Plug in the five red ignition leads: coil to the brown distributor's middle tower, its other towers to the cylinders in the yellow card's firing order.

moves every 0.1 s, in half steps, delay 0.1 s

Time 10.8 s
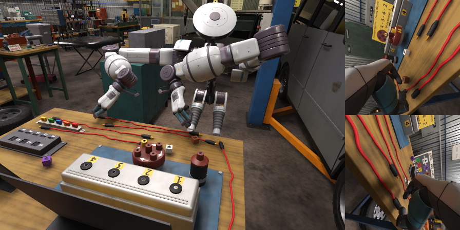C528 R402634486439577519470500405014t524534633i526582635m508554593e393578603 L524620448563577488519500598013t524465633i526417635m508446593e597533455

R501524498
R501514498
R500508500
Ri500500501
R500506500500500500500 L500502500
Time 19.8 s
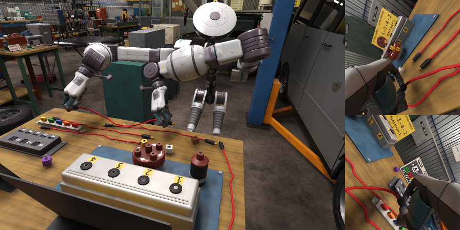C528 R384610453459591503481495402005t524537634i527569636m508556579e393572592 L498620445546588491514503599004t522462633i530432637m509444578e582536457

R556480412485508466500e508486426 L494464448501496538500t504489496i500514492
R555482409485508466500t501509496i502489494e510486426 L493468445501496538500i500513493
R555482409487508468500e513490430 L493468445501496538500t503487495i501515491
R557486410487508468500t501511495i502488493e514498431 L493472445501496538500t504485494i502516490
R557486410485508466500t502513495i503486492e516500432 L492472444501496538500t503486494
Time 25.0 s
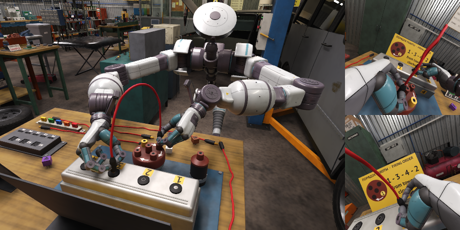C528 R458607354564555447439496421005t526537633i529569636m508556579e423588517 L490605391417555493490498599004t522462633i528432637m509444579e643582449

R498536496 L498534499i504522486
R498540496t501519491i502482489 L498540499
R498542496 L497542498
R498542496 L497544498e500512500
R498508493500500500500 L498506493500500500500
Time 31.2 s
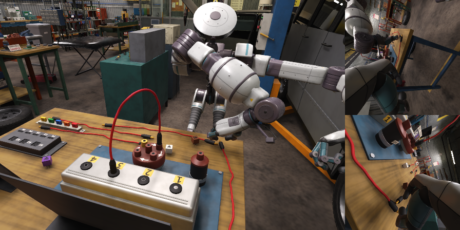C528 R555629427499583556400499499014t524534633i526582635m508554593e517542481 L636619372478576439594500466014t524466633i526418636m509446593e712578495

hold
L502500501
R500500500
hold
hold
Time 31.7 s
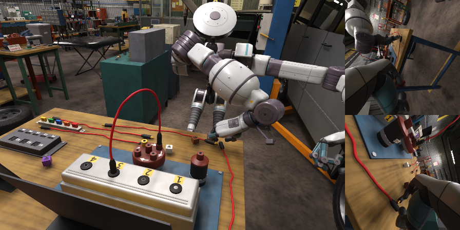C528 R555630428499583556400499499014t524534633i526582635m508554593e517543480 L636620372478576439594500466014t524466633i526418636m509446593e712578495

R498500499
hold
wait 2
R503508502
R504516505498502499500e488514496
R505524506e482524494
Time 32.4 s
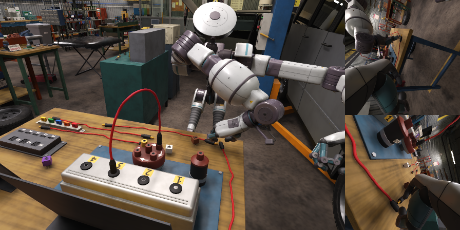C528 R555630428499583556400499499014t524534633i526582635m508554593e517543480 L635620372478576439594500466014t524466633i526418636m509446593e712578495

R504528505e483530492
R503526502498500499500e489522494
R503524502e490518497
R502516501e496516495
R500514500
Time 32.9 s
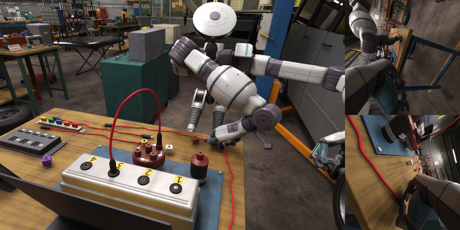C528 R556637429500584555400500500014t524534633i526582635m508554593e514549479 L635620372478576439594500466014t524466633i526418636m509446593e712579495

hold
Ri500501500
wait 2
Rt500502500i500497501
Rt500504500i500496501
hold
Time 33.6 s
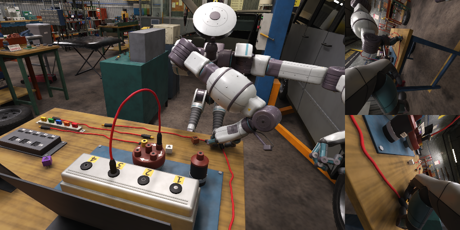C528 R556638429500584555400500500013t524535633i526582635m508554593e514551478 L636620372478576439594500466014t524466633i526418636m509446593e712579495

R502506501t500503500i501495500
Rt500502500i501495500
R502506501501500498500t500502500i501495500
Rt500502500i500496501
Rt500498500i500496501
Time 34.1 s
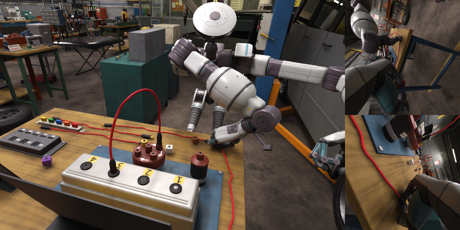C528 R556638429500584555400500500005t524539633i527575635m508554593e514550478 L635620372478576439594500466014t524466633i526418636m509446593e712579495

Rt500502498i500498499
Rt501510495i501492496m500500497
Rt502517492i503487492m500499496
Rt502517492i503485492
Rt502518492i503484492m500500496
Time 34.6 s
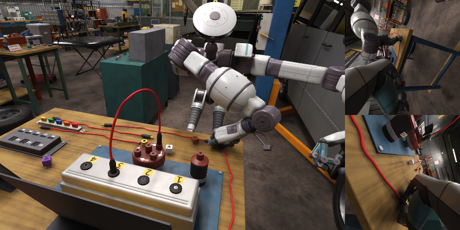C528 R556638429500584555400500500003t524540632i527573634m509554590e513551478 L635620372478576439594500466014t524466633i526418636m509446593e712579495

Rm500500496
Rm500500496
Rm500500496
hold
R502496501t503517492m500500496 L492502501
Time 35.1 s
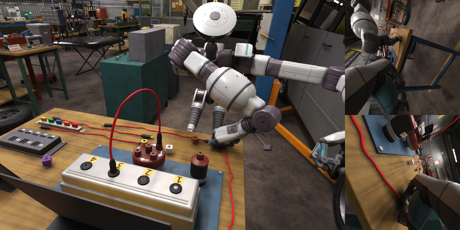C528 R556638429500584555400500500002t524541633i527573634m509554584e513551478 L636620372478576439594500466014t524466633i526418636m509446593e712579495

R502480501e505482504 L476504505
R502454504t503516493i503485492m500501497e509456512 L454506511
R502430507498498499500t502512495i502489495m500501498e504442515 L437506518
R506414512495490496500t502507497i502492497m500501498 L423508523
R508404519490482493500m500501498e466432522 L412506524
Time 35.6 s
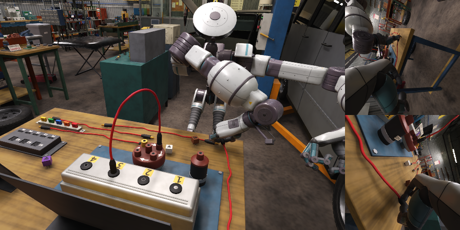C528 R556630429500584555400501500003t524541633i527573635m509555579e514543480 L627621374478576439594500466014t524466633i526418636m509446593e711579494

R513408530487474490500i501493496m500501499e446442522 L409510525
R517418538484470491500t501509496i501491495e437456521 L415510524
R521432546484470491500t501511495i501489494e438468519 L423510523
R526442552484470491500t502513494i503488493m500500501e439484515 L429508522
R530452560486470489500t502515493i503486492e449484515 L432508521
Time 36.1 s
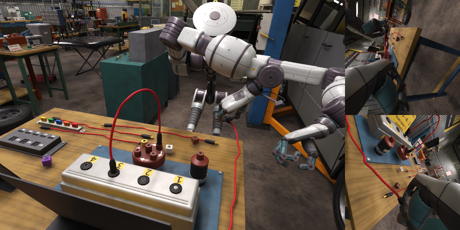C528 R560608437495590543403506476003t524541633i527573635m509556578e501529486 L605623380478576439594499466014t524466633i526418636m509446593e708579489

R534462568486468489500t502517492i503485491e465458527 L434506521
R536470576487468490500i502484490e477448530 L435506524
R541478583486468492500t503519491i503482490e483456527 L438504523
R541486585486468489500e483466522 L440504523
R542494588486468489500e488472519 L439504522
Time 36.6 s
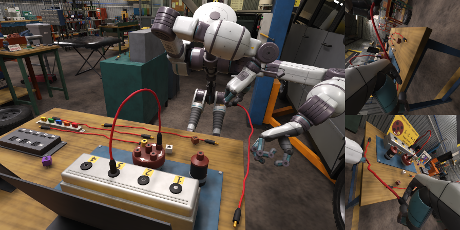C528 R569598455492596528415508448003t524541633i527573635m509556579e492519492 L588625386478576439594500466014t524466633i526418636m509446593e703578484

R545500591487468490500e494484511 L440504520
R545504593487468490500t503517492i504483491e497502500 L443502520
R545508591487468490500t503518491i504483490 L444502518
R543510589487468490500i501482489 L446502515
R542514588487468490500i493484490 L449504515e475490477
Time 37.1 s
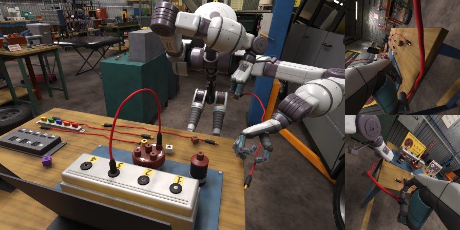C528 R580598478494599512435506425000t523543633i538570635m509556579e491516495 L572626391478576439594500466014t524466633i526418636m509446593e698577478

R541518585488468489500t506516492i495483489e523490502 L453504513
R537520577492472491500e530494497 L458502509
R534520568493480492500e536494495 L465502507e480502483
R527524555496488495500 L476512505
R518520536 L486510502
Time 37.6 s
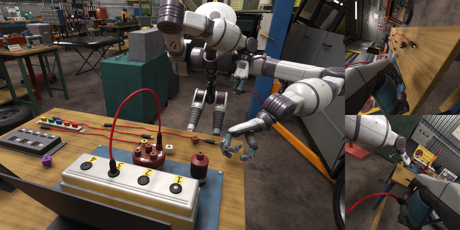C528 R591603499500600501456501410002t523542633i527573636m509556579e499513495 L561627394478576439594500466014t524466633i526418636m509446593e691575473

R510514520500498500500 L494506501
Rt505515493i503486491m500500499
R500500503t505511495i502489493m500501498
R500500500t504508497i501492495m500500499
R501500498501500498500
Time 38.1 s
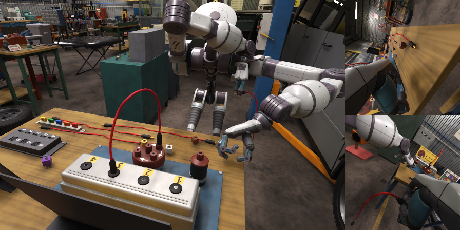C528 R593606504500600500459500409003t524541634i527572636m509556578e504513494 L559628394478576439594500466014t524466633i526418636m509446593e690576472

hold
hold
hold
hold
hold
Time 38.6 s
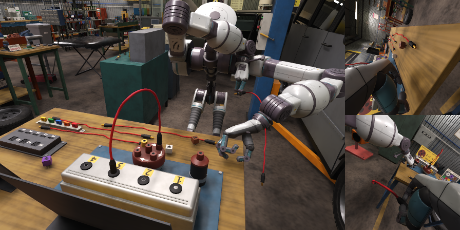C528 R593606504501600500459501409003t525541634i527572635m509556578e503514494 L559628394478576439594500466014t524466633i526418636m509446593e690576472

hold
hold
hold
hold
hold
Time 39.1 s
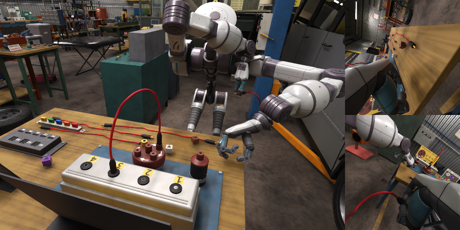C528 R593606504501600500459501409003t525541634i527572635m509556578e503514494 L559628394478576439594500466014t524466633i526418636m509446593e690576472

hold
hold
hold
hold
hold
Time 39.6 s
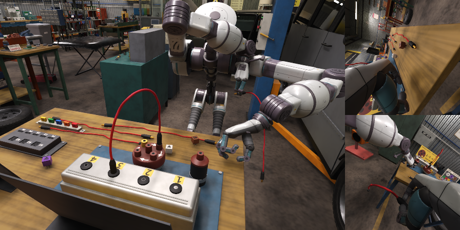C528 R593606504501600500459501409003t525541634i527572635m509556578e503514494 L559628394478576439594500466014t524466633i526418636m509446593e690576472

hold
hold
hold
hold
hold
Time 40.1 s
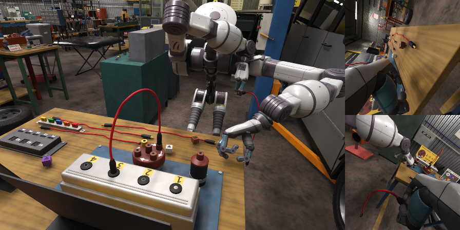C528 R593606504501600500459501409003t525541634i527572635m509556578e503514494 L559628394478576439594500466014t524466633i526418636m509446593e690576472

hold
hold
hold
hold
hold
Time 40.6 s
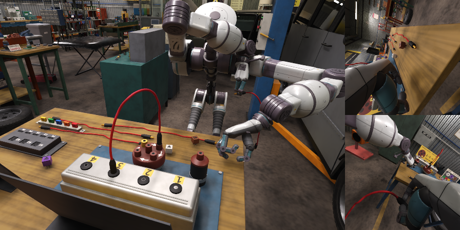C528 R593606504501600500459501409003t525541634i527572635m509556578e503514494 L559628394478576439594500466014t524466633i526418636m509446593e690576472

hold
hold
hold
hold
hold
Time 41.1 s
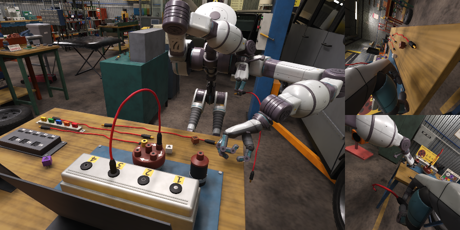C528 R593606504501600500459501409003t525541634i527572635m509556578e503514494 L559628394478576439594500466014t524466633i526418636m509446593e690576472

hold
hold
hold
Rt501509496i502492495m500500501
hold
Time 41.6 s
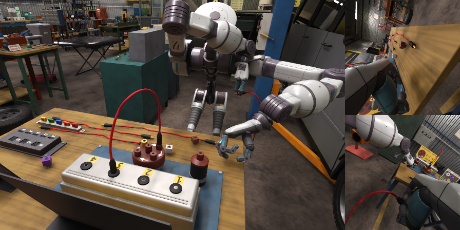C528 R593606504501600500459501409003t525541634i527572635m509556578e503514494 L559628394478576439594500466014t524466633i526418636m509446593e690576472

hold
hold
hold
hold
hold
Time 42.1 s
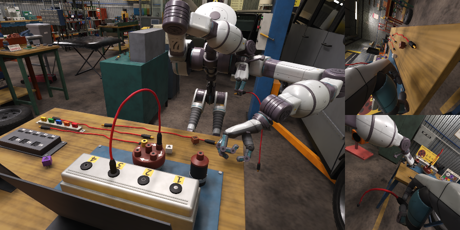C528 R593606504501600500459501409003t525541634i527572635m509556578e503514494 L559628394478576439594500466014t524466633i526418636m509446593e690576472

hold
hold
hold
hold
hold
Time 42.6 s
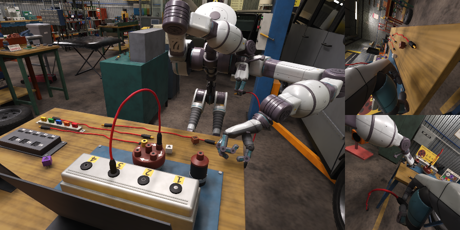C528 R593606504501600500459501409003t525541634i527572635m509556578e503514494 L559628394478576439594500466014t524466633i526418636m509446593e690576472

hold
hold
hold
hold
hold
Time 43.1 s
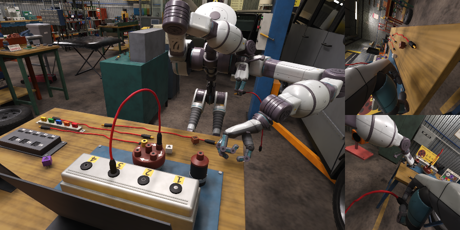C528 R593606504501600500459501409003t525541634i527572635m509556578e503514494 L559628394478576439594500466014t524466633i526418636m509446593e690576472

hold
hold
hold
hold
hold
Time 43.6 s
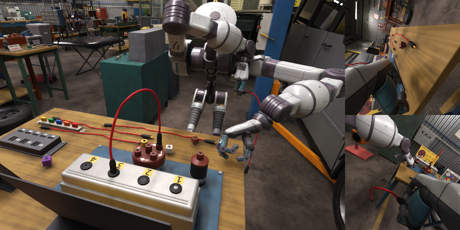C528 R593606504501600500459501409003t525541634i527572635m509556578e503514494 L559628394478576439594500466014t524466633i526418636m509446593e690576472

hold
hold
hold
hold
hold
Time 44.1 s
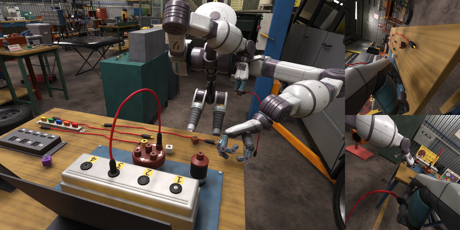C528 R593606504501600500459501409003t525541634i527572635m509556578e503514494 L559628394478576439594500466014t524466633i526418636m509446593e690576472

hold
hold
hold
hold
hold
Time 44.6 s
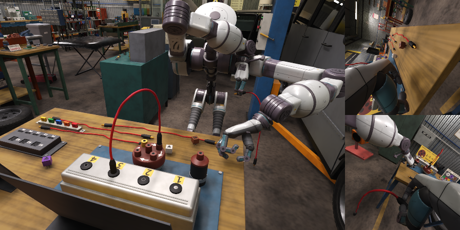C528 R593606504501600500459501409003t525541634i527572635m509556578e503514494 L559628394478576439594500466014t524466633i526418636m509446593e690576472

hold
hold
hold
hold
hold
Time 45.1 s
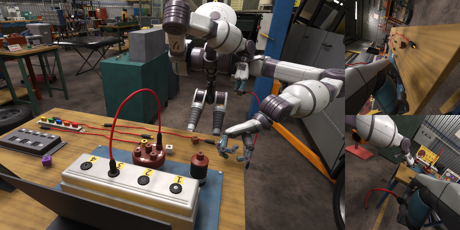C528 R593606504501600500459501409003t525541634i527572635m509556578e503514494 L559628394478576439594500466014t524466633i526418636m509446593e690576472

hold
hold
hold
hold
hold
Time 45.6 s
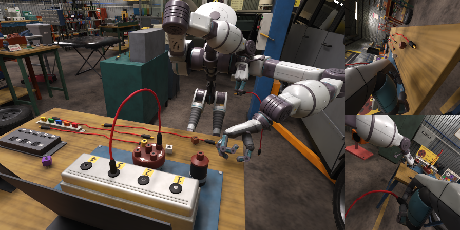C528 R593606504501600500459501409003t525541634i527572635m509556578e503514494 L559628394478576439594500466014t524466633i526418636m509446593e690576472

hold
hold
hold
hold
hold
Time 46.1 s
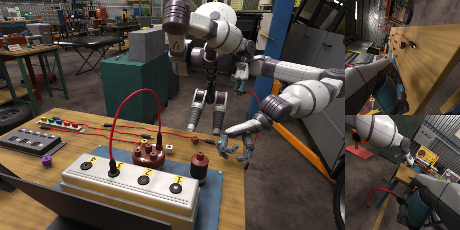C528 R593606504501600500459501409003t525541634i527572635m509556578e503514494 L559628394478576439594500466014t524466633i526418636m509446593e690576472

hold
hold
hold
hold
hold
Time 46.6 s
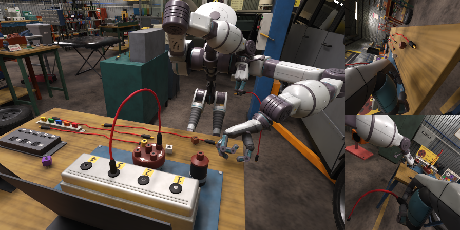C528 R593606504501600500459501409003t525541634i527572635m509556578e503514494 L559628394478576439594500466014t524466633i526418636m509446593e690576472

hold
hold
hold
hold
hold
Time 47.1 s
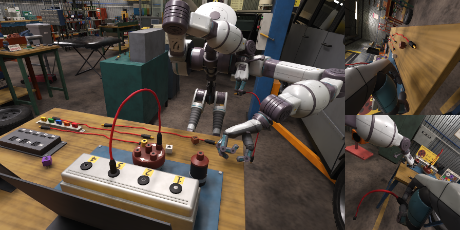C528 R593606504501600500459501409003t525541634i527572635m509556578e503514494 L559628394478576439594500466014t524466633i526418636m509446593e690576472

Rt500508497i501491495
hold
hold
hold
hold
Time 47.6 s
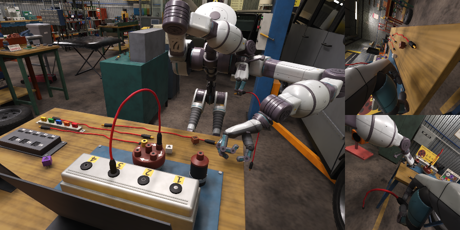C528 R593606504501600500459501409003t525541634i527572635m509556578e503514494 L559628394478576439594500466014t524466633i526418636m509446593e690576472

hold
hold
hold
hold
hold
